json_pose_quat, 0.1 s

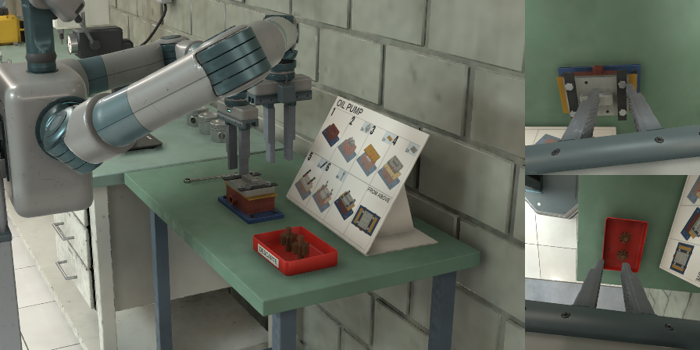R 481 -303 243, 0 0 -100, 100 0 0, 30. L 530 45 109, 0 0 -100, -14 99 0, 45. Camera -249 -1834 756, 39 87 -31, 91 -41 0
{"right": {"position": [0.481, -0.303, 0.243], "rotation": [0.001, 0.707, 0.707, 0.001], "gripper": 0.030}, "left": {"position": [0.530, 0.045, 0.109], "rotation": [0.001, -0.069, 0.998, 0.001], "gripper": 0.045}}

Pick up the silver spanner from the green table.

{"right": {"position": [0.480, -0.302, 0.244], "rotation": [0.002, 0.707, 0.708, 0.001]}, "left": {"position": [0.533, 0.079, 0.109], "rotation": [0.001, -0.267, 0.964, 0.001]}}
